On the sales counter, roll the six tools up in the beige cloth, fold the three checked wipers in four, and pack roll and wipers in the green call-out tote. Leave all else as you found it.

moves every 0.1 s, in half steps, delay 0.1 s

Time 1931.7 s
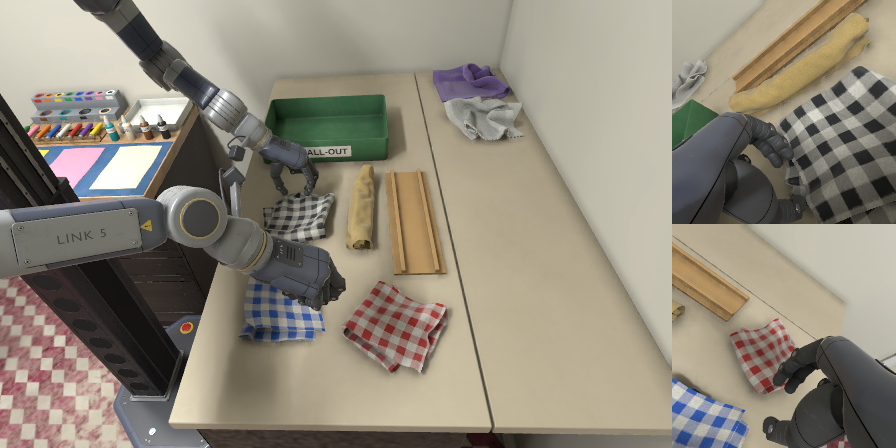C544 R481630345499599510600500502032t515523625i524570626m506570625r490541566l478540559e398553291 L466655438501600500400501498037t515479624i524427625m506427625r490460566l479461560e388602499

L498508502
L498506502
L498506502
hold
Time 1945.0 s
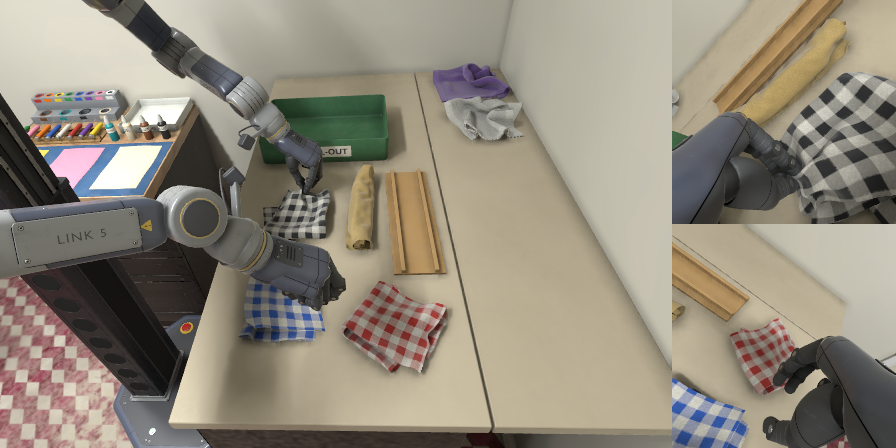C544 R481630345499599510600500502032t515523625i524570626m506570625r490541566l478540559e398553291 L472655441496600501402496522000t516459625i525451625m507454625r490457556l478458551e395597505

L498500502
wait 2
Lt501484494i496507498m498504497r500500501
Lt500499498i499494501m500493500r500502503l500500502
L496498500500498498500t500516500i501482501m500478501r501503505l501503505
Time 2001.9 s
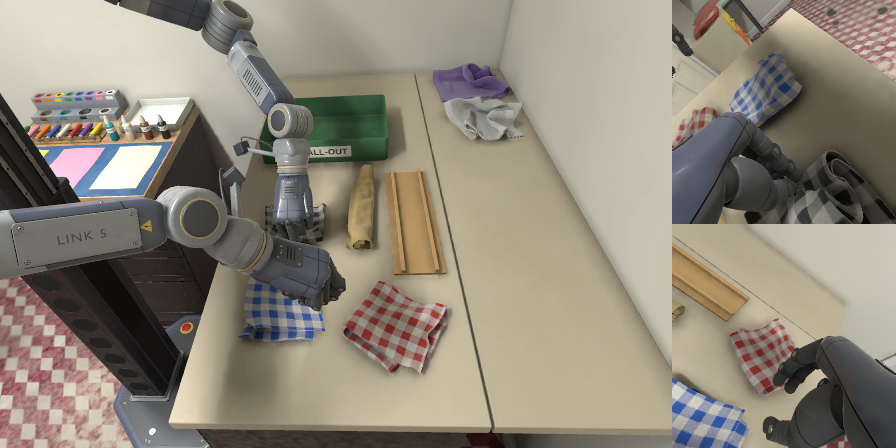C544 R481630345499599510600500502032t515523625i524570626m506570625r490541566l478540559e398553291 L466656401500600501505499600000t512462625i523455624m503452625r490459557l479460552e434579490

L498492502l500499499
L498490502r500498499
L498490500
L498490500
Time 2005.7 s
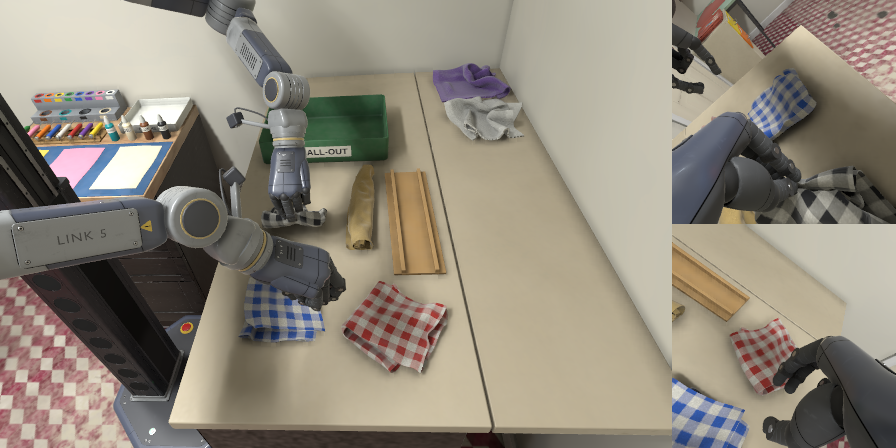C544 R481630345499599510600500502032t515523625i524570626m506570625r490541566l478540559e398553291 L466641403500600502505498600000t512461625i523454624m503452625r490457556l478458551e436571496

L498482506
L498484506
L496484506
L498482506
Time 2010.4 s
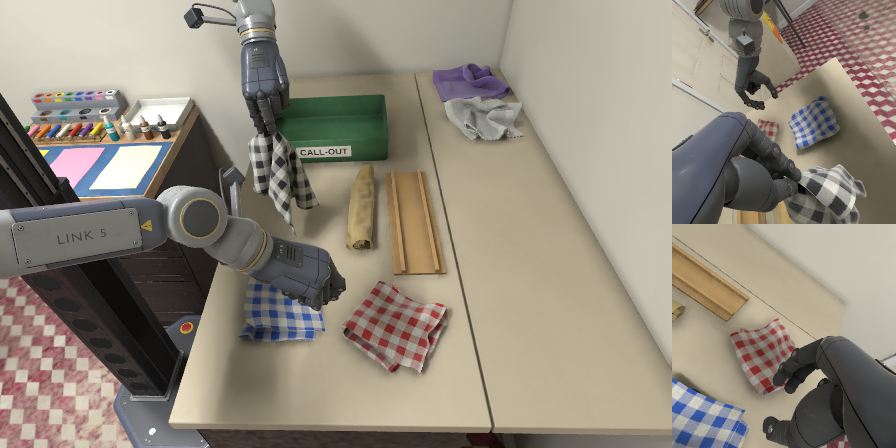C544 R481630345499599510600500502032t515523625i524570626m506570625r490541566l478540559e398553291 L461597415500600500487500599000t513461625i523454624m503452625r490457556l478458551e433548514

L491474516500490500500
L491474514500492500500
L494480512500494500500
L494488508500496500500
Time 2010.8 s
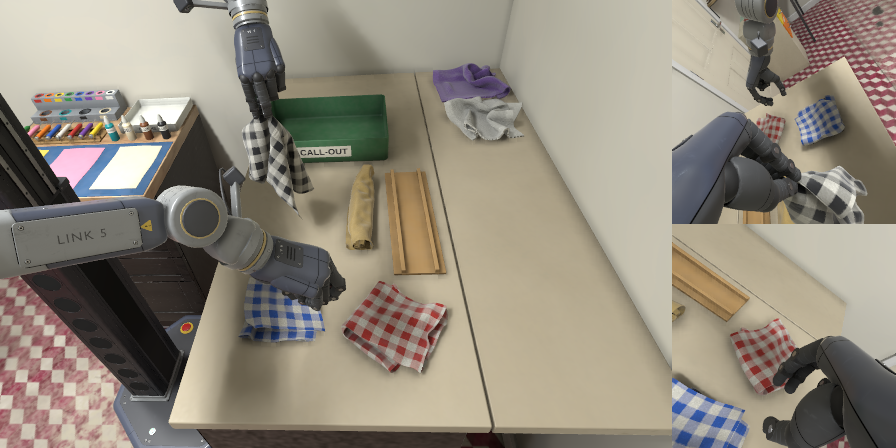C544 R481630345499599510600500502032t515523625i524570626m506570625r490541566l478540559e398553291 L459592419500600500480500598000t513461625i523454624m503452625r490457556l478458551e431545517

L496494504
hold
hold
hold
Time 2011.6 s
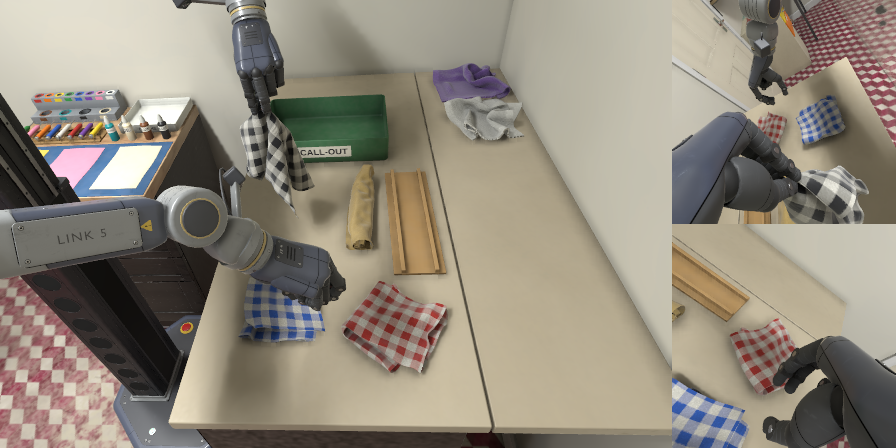C544 R481630345499599510600500502032t515523625i524570626m506570625r490541566l478540559e398553291 L459591419500600500479500598000t513461625i523454624m503452625r490457556l478458551e430544518

hold
hold
hold
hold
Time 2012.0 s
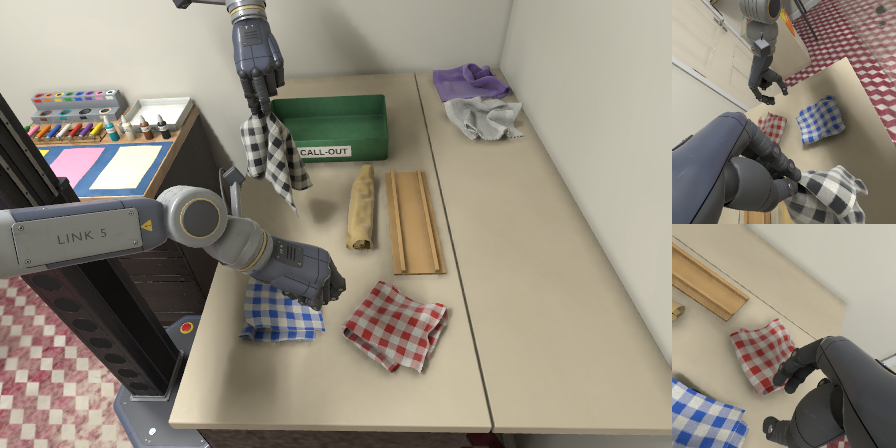C544 R481630345499599510600500502032t515523625i524570626m506570625r490541566l478540559e398553291 L459591419500600500479500598000t513461625i523454624m503452625r490457556l478458551e430544518

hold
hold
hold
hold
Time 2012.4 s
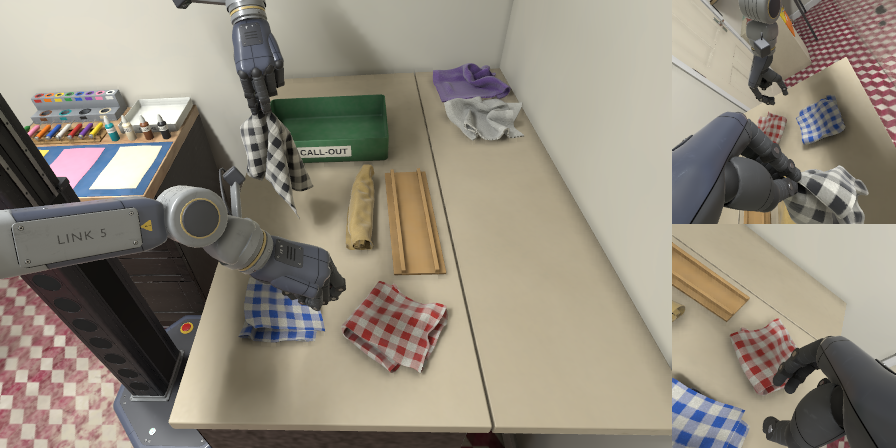C544 R481630345499599510600500502032t515523625i524570626m506570625r490541566l478540559e398553291 L459591419500600500479500598000t513461625i523454624m503452625r490457556l478458551e430544518

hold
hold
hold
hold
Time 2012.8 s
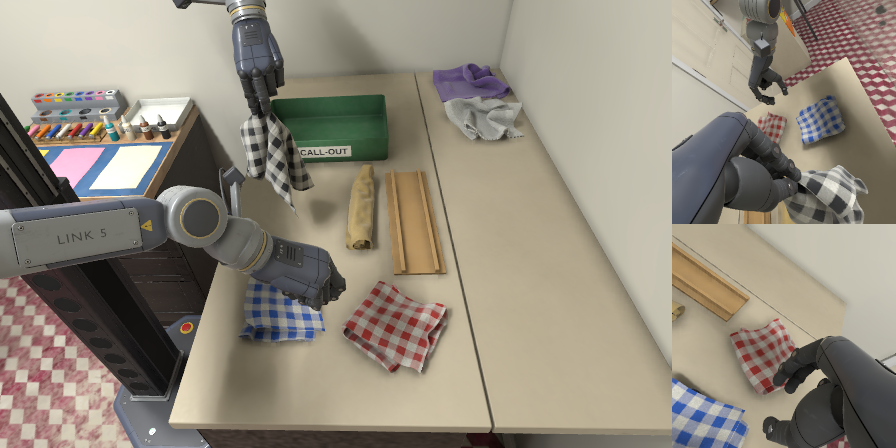C544 R481630345499599510600500502032t515523625i524570626m506570625r490541566l478540559e398553291 L459591419500600500479500598000t513461625i523454624m503452625r490457556l478458551e430544518

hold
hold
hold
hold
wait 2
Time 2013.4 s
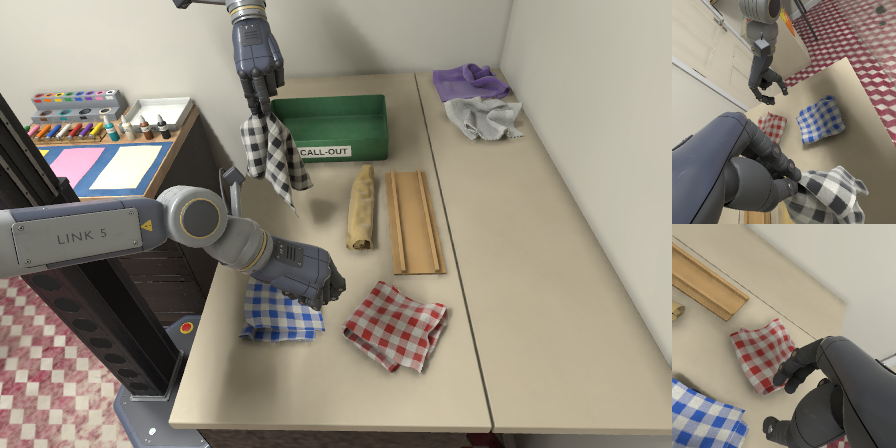C544 R481630345499599510600500502032t515523625i524570626m506570625r490541566l478540559e398553291 L459591419500600500479500598000t513461625i523454624m503452625r490457556l478458551e430544518

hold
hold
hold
L502500502
L506502502
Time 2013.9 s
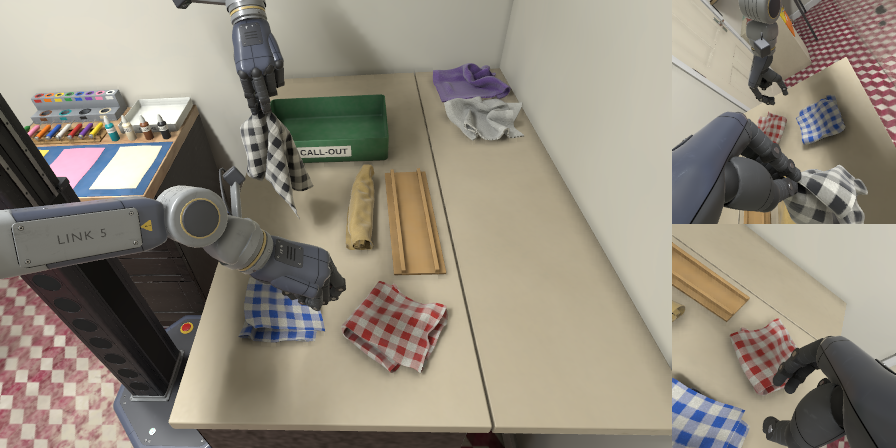C544 R481630345499599510600500502032t515523625i524570626m506570625r490541566l478540559e398553291 L459591419500600500479500598000t513461625i523454624m503452625r490457556l478458551e430544518

L510506502
L516508501500502500500e506502494
L522510501e508504490
L526510501500502500500e508508490
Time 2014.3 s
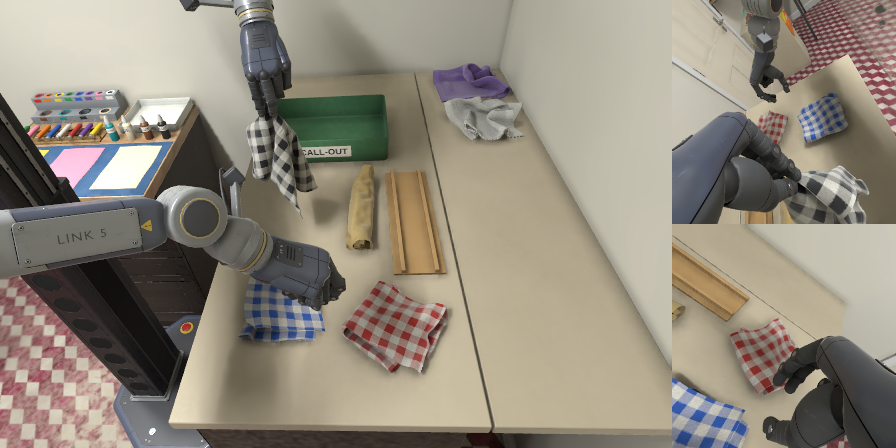C544 R481630345499599510600500502032t515523625i524570626m506570625r490541566l478540559e398553291 L463592419500600500480500598000t513461625i523454624m503452625r490457556l478458551e430545517

L526512503500502500500e508512488
L526512503500502500500e508512488
L524512501500504500500e511508486
L522512501
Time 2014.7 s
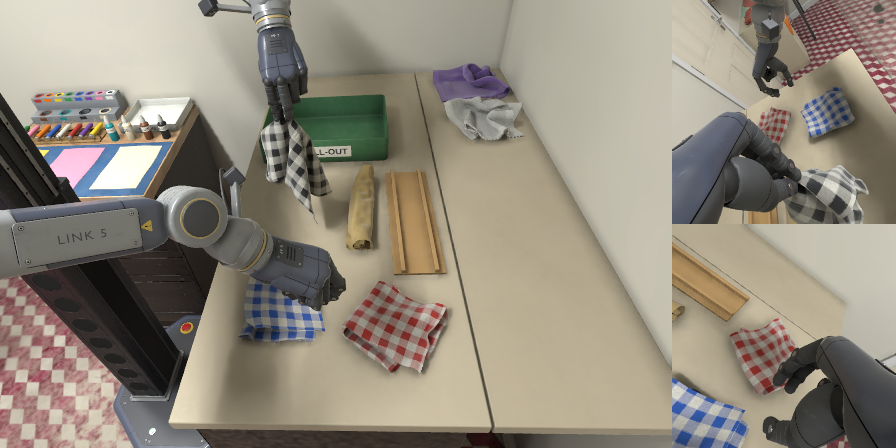C544 R481630345499599510600500502032t515523625i524570626m506570625r490541566l478540559e398553291 L469595420500600500482500598000t513461625i523454624m503452625r490457556l478458551e432547515

L518514503500502498500
L512514502
L506516502
L500518502
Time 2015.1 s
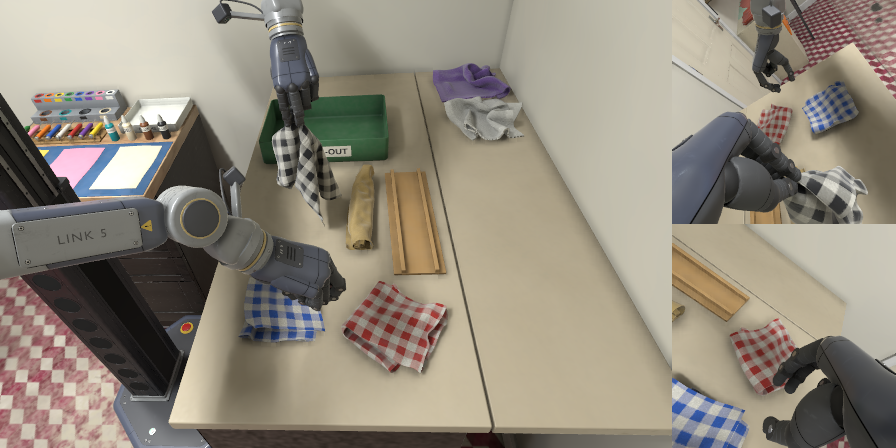C544 R481630345499599510600500502032t515523625i524570626m506570625r490541566l478540559e398553291 L473599420500600500483500599000t513461625i523454624m503452625r490457556l478458551e433550513

L496520502
L492520504
L490520504
L488520502
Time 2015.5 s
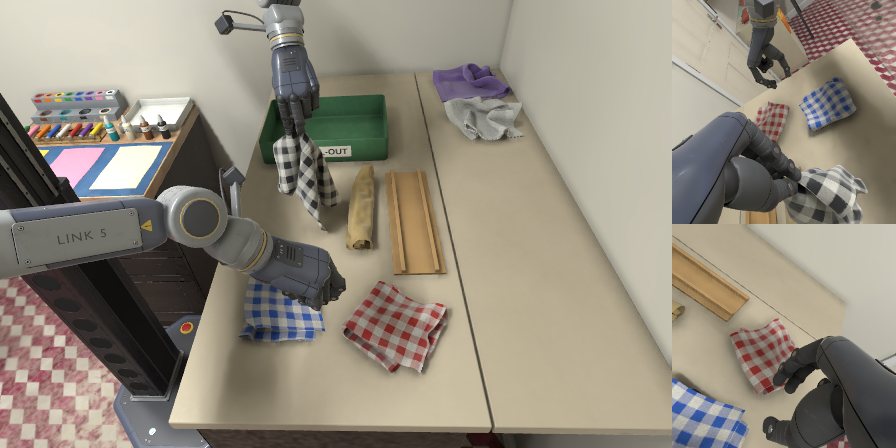C544 R481630345499599510600500502032t515523625i524570626m506570625r490541566l478540559e398553291 L473604420500600500483500599000t513461625i523454624m503452625r490457556l478458551e433552514

L484518501
L482518503e494506504
L482520503e494506504
L480520503e494508504
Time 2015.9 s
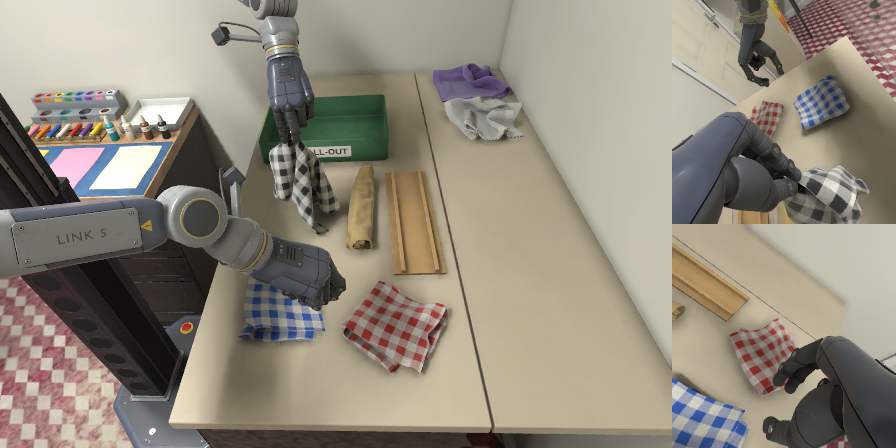C544 R481630345499599510600500502032t515523625i524570626m506570625r490541566l478540559e398553291 L470608420500600500483500599000t513461625i523454624m503452625r490457556l478458551e431554514

L480520503e492510506
L482518503
L482518503
L480520503
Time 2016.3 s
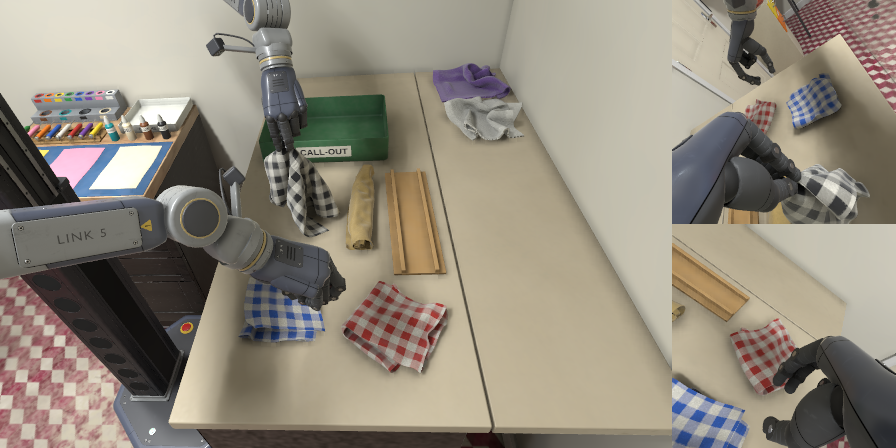C544 R481630345499599510600500502032t515523625i524570626m506570625r490541566l478540559e398553291 L466613421500600500483500599000t513461625i523454624m503452625r490457556l478458551e429556516

L478522503
L480522503
L480522501
L480522503
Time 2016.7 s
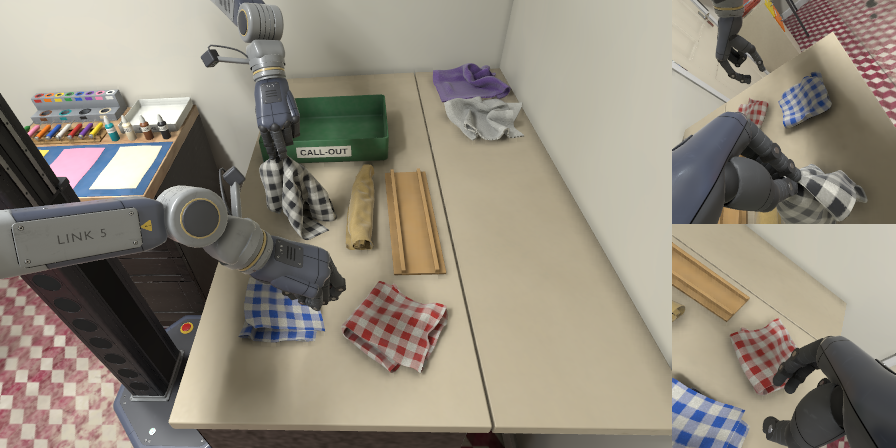C544 R481630345499599510600500502032t515523625i524570626m506570625r490541566l478540559e398553291 L461618421500600500483500599000t513461625i523454624m503452625r490457556l478458551e426560517

L478524503
L478524501e494508502
L478524503
L480522503
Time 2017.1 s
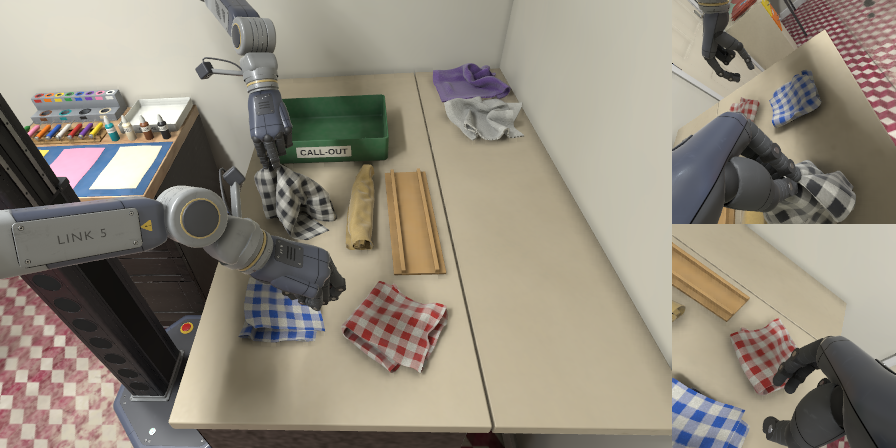C544 R481630345499599510600500502032t515523625i524570626m506570625r490541566l478540559e398553291 L458623421500600500483500599000t513461625i523454624m503452625r490457556l478458551e425561518

L480524503
L478524503
L480522503
L480522501
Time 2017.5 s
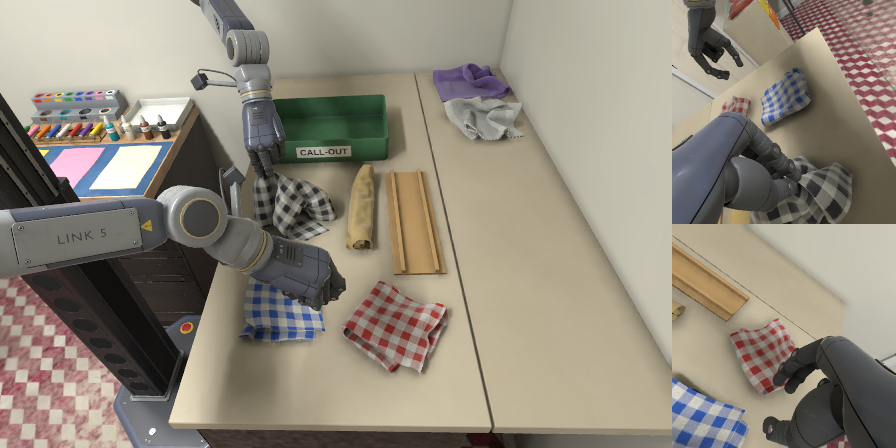C544 R481630345499599510600500502032t515523625i524570626m506570625r490541566l478540559e398553291 L453629422500600500483500599000t513461625i523454624m503452625r490457556l478458551e422564519

L480524501
L480524501
L482520501
L482520501
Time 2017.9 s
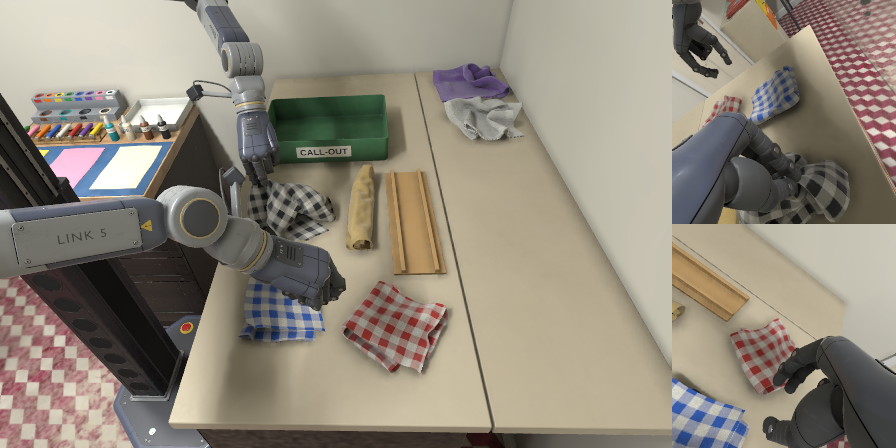C544 R481630345499599510600500502032t515523625i524570626m506570625r490541566l478540559e398553291 L449635422500600500483500599000t513461625i523454624m503452625r490457556l478458551e419568519

L482522501
L484522503
L484520503
L482520501
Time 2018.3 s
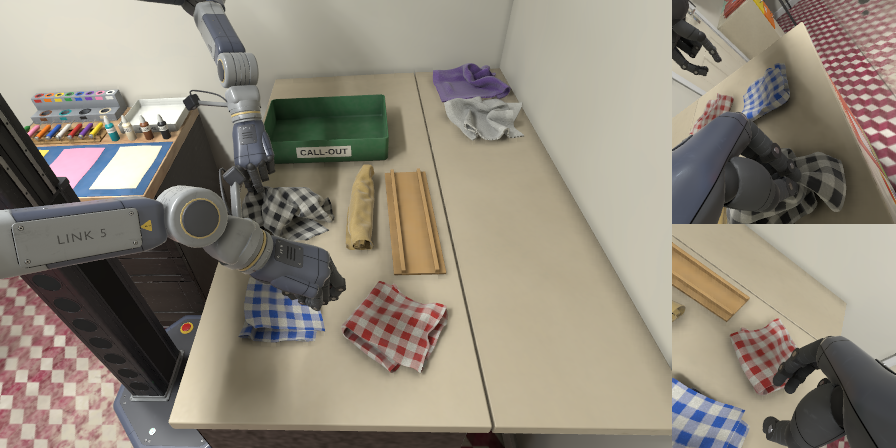C544 R481630345499599510600500502032t515523625i524570626m506570625r490541566l478540559e398553291 L446639422500600500483500599000t513461625i523454624m503452625r490457556l478458551e417570519

L484520501
L484522501e498504498
L486520501e500502498
L488518502500502500500e496508498
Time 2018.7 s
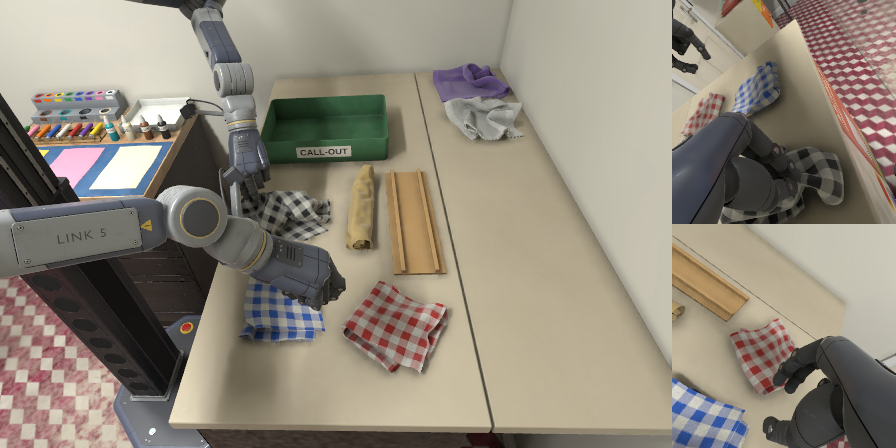C544 R481630345499599510600500502032t515523625i524570626m506570625r490541566l478540559e398553291 L443645422500600500483500599000t513461625i523454624m503452625r490457556l478458551e415572519

L490518502e494510498
L492516502
L492516500
L492516500
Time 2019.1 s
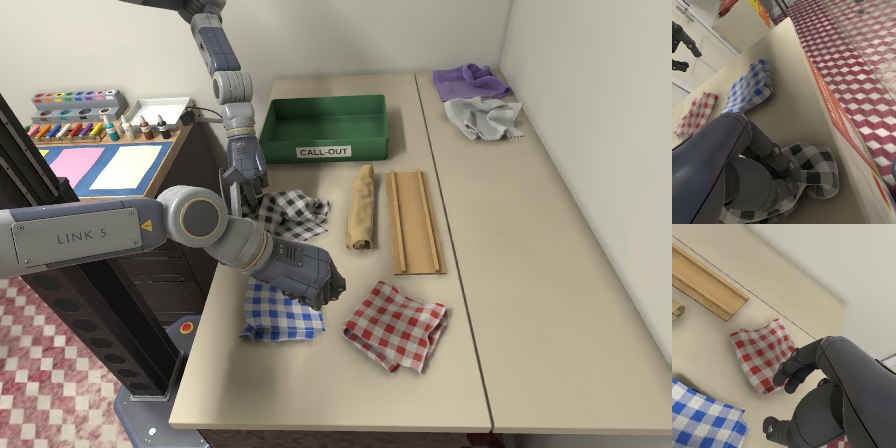C544 R481630345499599510600500502032t515523625i524570626m506570625r490541566l478540559e398553291 L441649422500600500484500599000t513461625i523454624m503452625r490457556l478458551e414574518

L492514502
L494510502
L496508502
L496504502
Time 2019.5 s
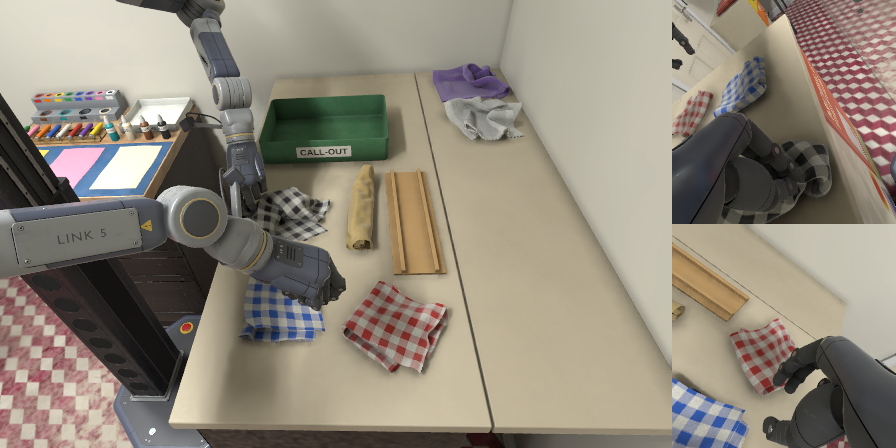C544 R481630345499599510600500502032t515523625i524570626m506570625r490541566l478540559e398553291 L440651423500600500484500599000t513461625i523454624m503452625r490457556l478458551e413575518

L496502500
hold
hold
hold
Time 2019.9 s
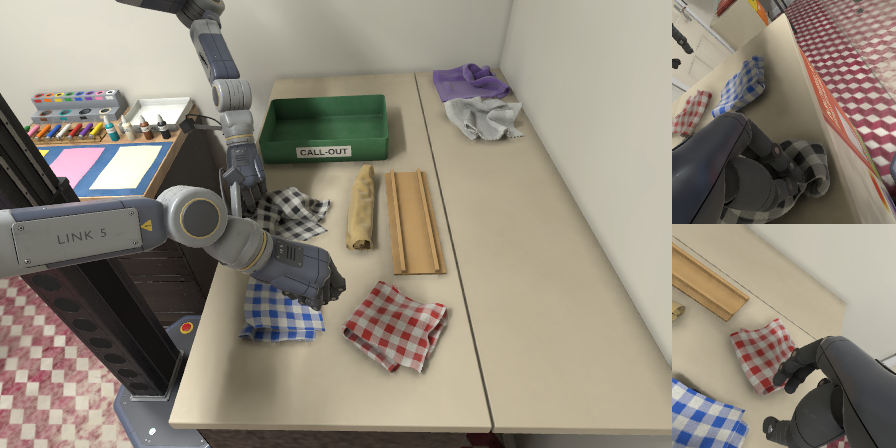C544 R481630345499599510600500502032t515523625i524570626m506570625r490541566l478540559e398553291 L440652423500600500484500599000t513461625i523454624m503452625r490457556l478458551e413576518

L498498502m502509495
Lt504485495i500500499m503504497r500501501l500500501
Lt503502498i502486502m502490499r500502503l501502505
Lt502517499i502476502m501480500r501504507l501503506
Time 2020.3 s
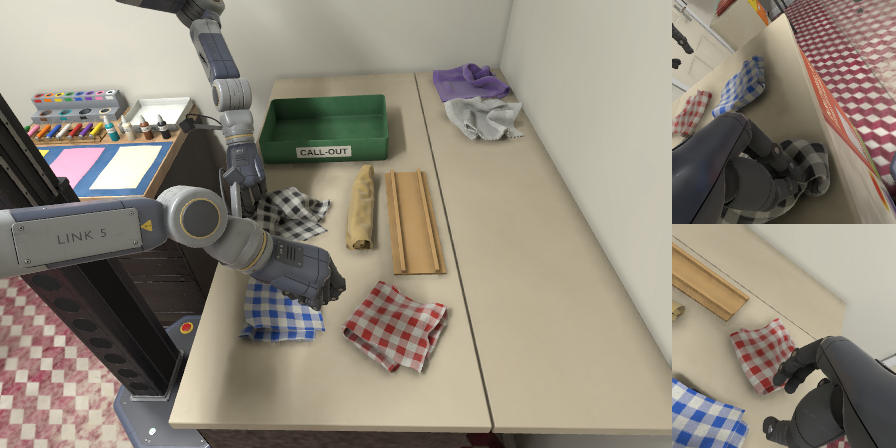C544 R481630345499599510600500502032t515523625i524570626m506570625r490541566l478540559e398553291 L440652423500600500484500599000t515460625i524451625m507449626r490458557l478459552e413576518

Lt500521500i500476501m500476500r500502508l501502507
Li499484499m500481500
Li499491499m500491500r500499503
Lt500502500r500500502l500500501
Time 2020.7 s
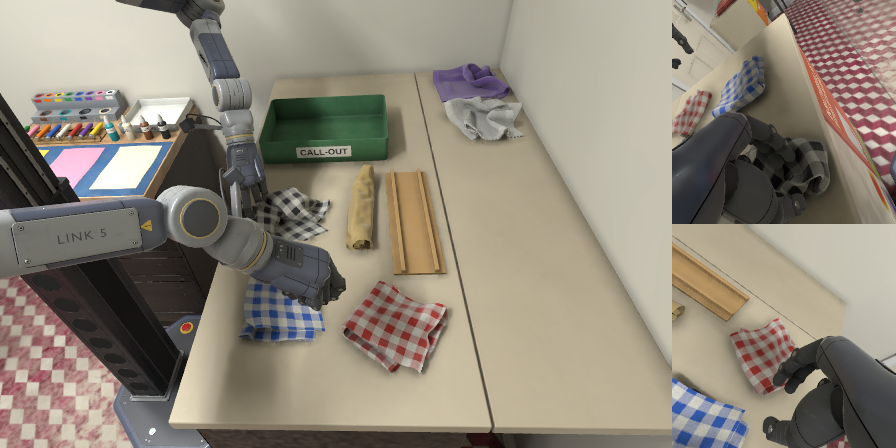C544 R481630345499599510600500502032t515523625i524570626m506570625r490541566l478540559e398553291 L440652423500600500484500599037t515480625i523429626m506427625r490460565l479461559e413576518

Li500498500l500500501
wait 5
L500498500
hold
hold
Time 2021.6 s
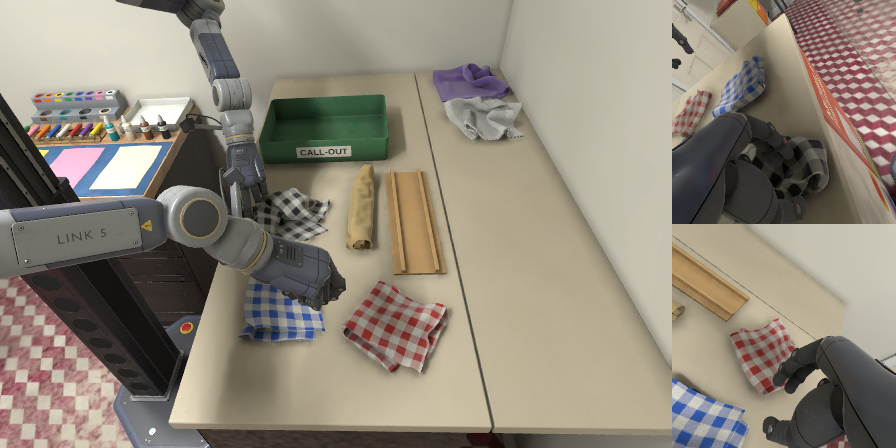C544 R481630345499599510600500502032t515523625i524570626m506570625r490541566l478540559e398553291 L440651423500600500484500599040t515481625i523426625m506426625r490460566l479461560e413576518

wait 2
L498496500
L500490500498498502500
L502484500
L502480502500498500500
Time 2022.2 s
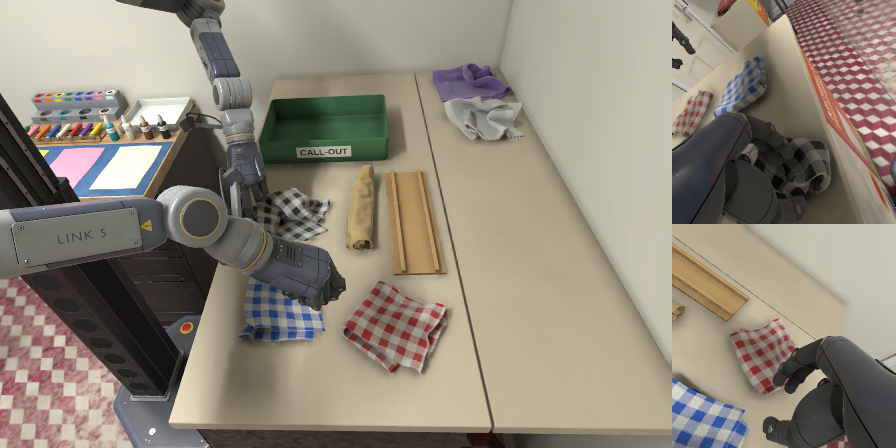C544 R481630345499599510600500502032t515523625i524570626m506570625r490541566l478540559e398553291 L441650422500600500483500599040t515481625i523426625m506426625r490460566l479461560e413575518

L500480502
L500478502500498500500
L502478500500498500500
L502478500500498500500
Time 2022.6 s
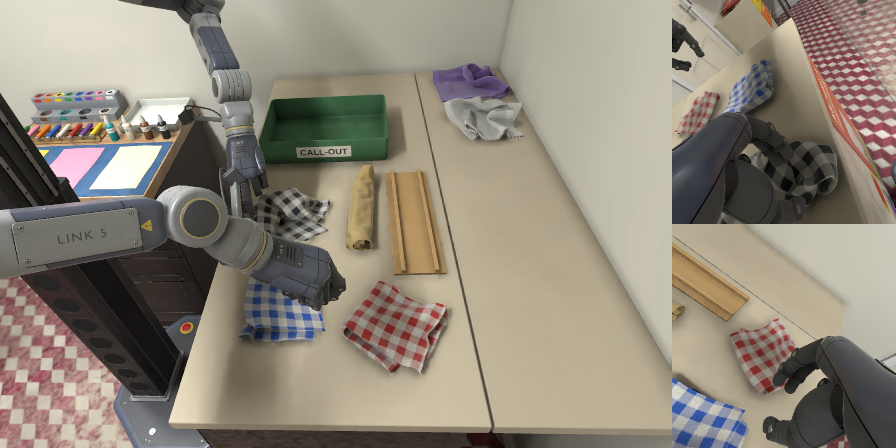C544 R481630345499599510600500502032t515523625i524570626m506570625r490541566l478540559e398553291 L441646423499600500482500598040t515480625i523426625m506426625r490460566l479461560e413574519

L500482500500498500500
L500486502
L500492502
hold
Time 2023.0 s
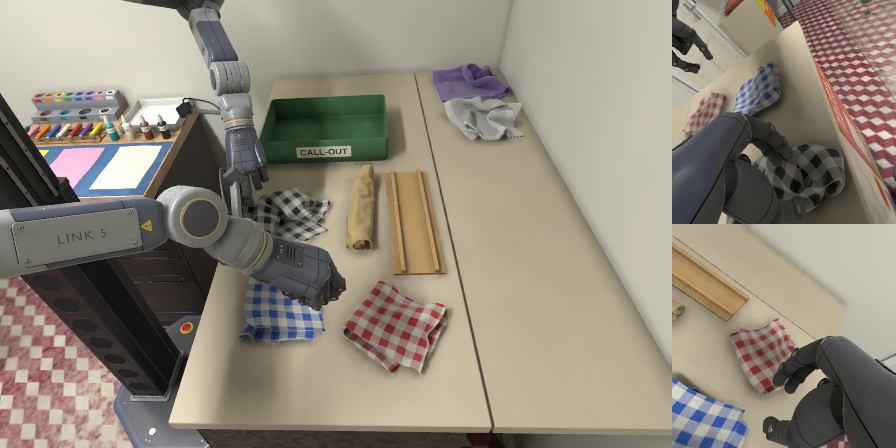C544 R481630345499599510600500502032t515523625i524570626m506570625r490541566l478540559e398553291 L442642423499600500481500598040t515480625i523426625m506426625r490460566l479461560e413573520

hold
L502498500500496500500
L506496502500490500500
L512492504500484500500
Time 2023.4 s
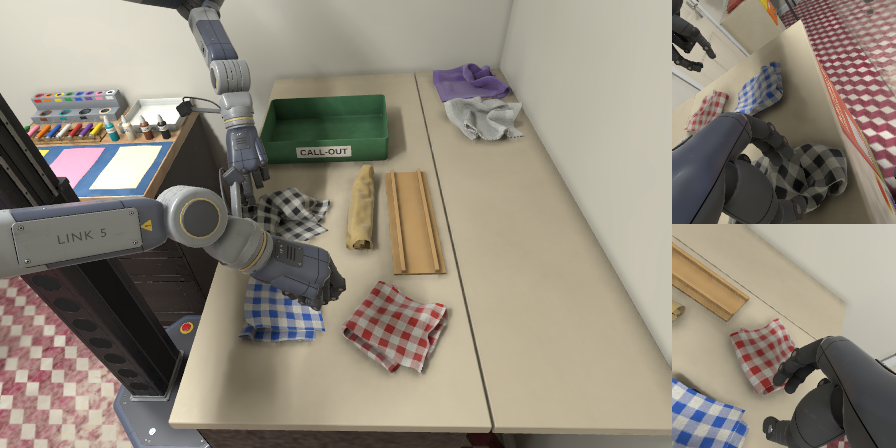C544 R481630345499599510600500502032t515523625i524570626m506570625r490541566l478540559e398553291 L443642423499600500478500598040t515480625i523426625m506426625r490460566l479461560e413573520

L516490507500480498500
L522490507500476498500
L528488509500470500500
L528486509500468500500
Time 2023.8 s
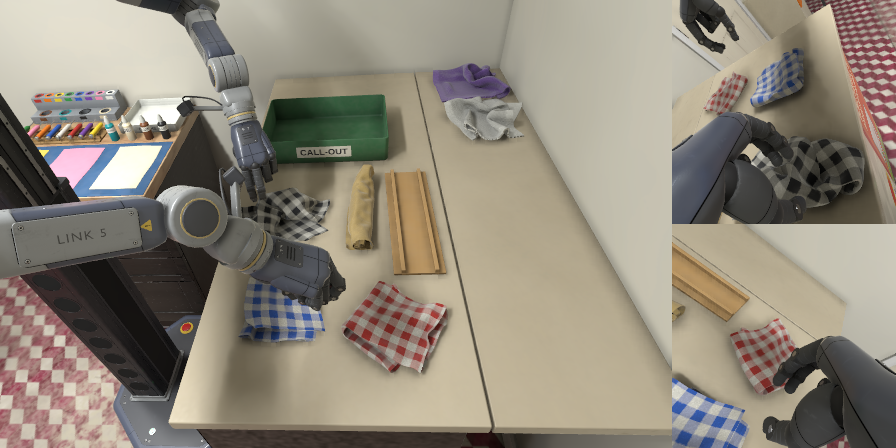C544 R481630345499599510600500502032t515523625i524570626m506570625r490541566l478540559e398553291 L448639424500600500459500591040t515480625i523426625m506426625r490460566l479461560e408577519

L530486509500468500500
L528488509500470500500
L528490509502470498500
L528492507502470498500
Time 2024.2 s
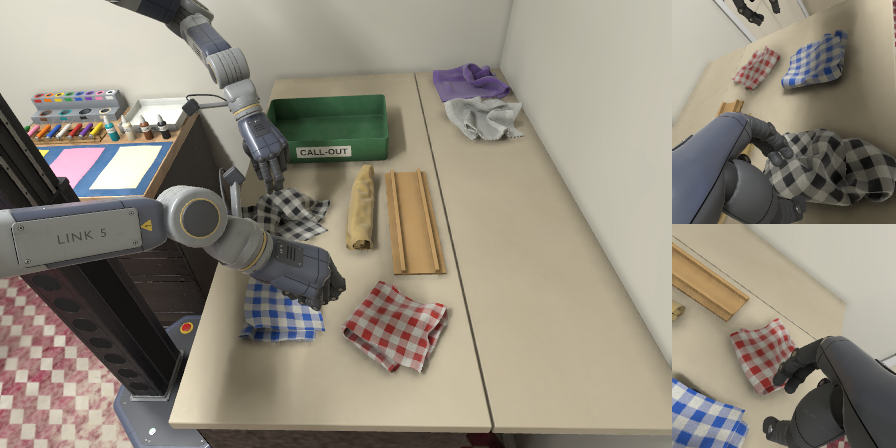C544 R481630345499599510600500502032t515523625i524570626m506570625r490541566l478540559e398553291 L454637426500600500441500581040t515480625i523426625m506426625r490460566l479461560e405582518

L528496507500472500500
L528502507500474500500
L526506505500474498500
L526506505500476498500
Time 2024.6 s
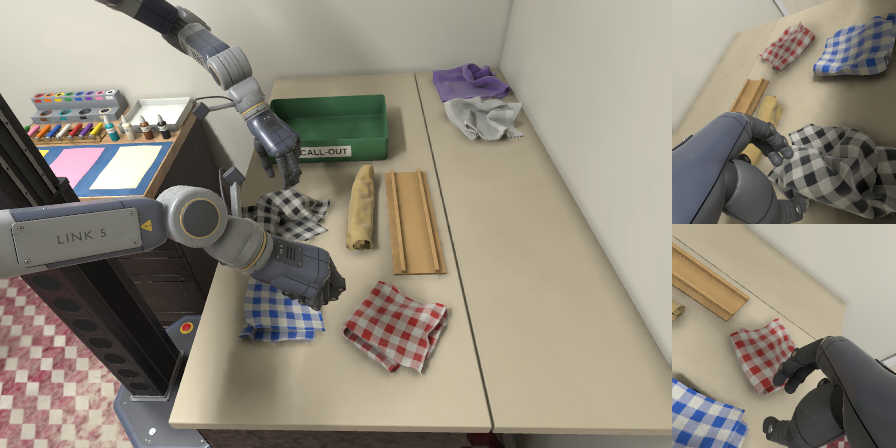C544 R481630345499599510600500502032t515523625i524570626m506570625r490541566l478540559e398553291 L462637427500600500423500564040t515480625i523426625m506426625r490460566l479461560e401589512

L526506505500476500500
L526508505500476500500
L526508505500476498500e505516478
L526506507500476498500e507514478
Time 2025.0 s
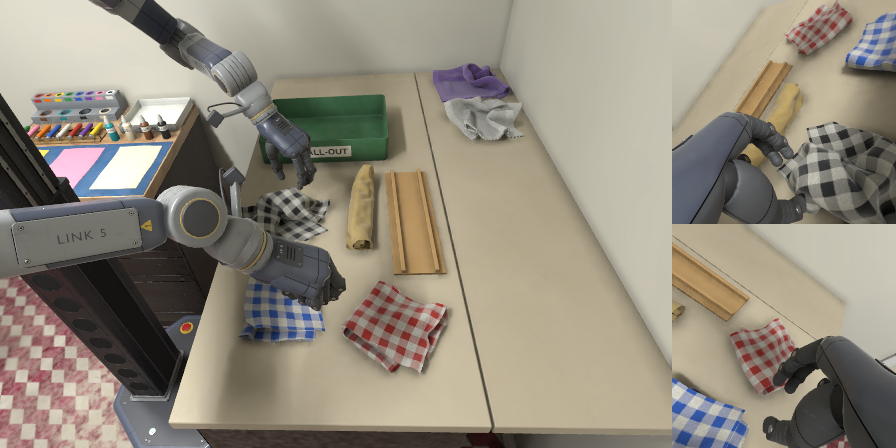C544 R481630345499599510600500502032t515523625i524570626m506570625r490541566l478540559e398553291 L467639428500600500414500550040t515480625i523426625m506426625r490460566l479461560e401593508

L526506507500476500500e505514474
L524506505500480500500
L518504503500484498500
L512502502500488498500
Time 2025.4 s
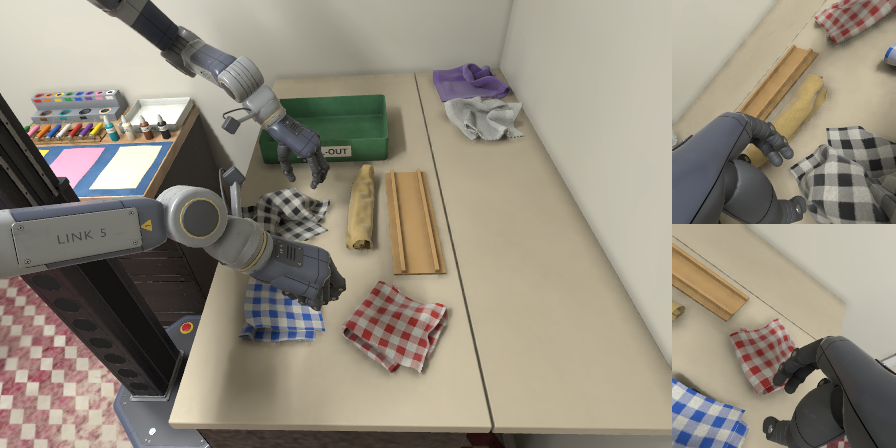C544 R481630345499599510600500502032t515523625i524570626m506570625r490541566l478540559e398553291 L473640429500600500407500536040t515480625i523426625m506426625r490460566l479461560e402596503

L506502502500492500500
L502500502500496500500
hold
hold
L500502502
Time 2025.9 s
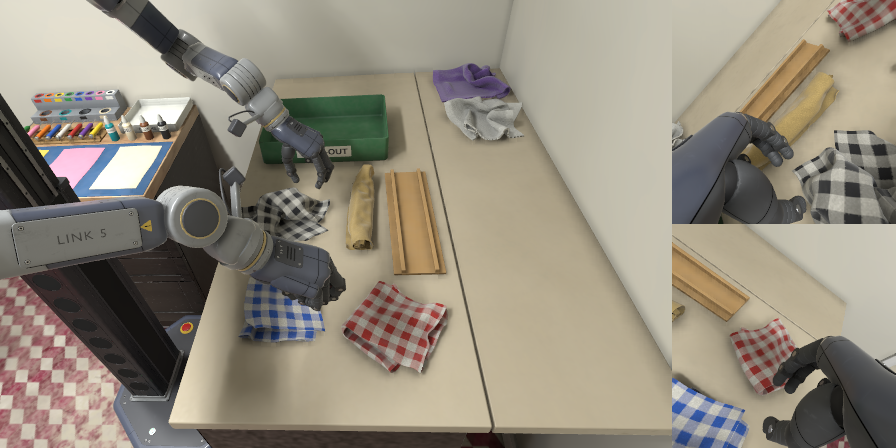C544 R481630345499599510600500502032t515523625i524570626m506570625r490541566l478540559e398553291 L475641429500600500405500530040t515480625i523426625m506426625r490460566l479461560e402597501

L502504502
L504508500500498500500
L506512498
L508516498500498498500
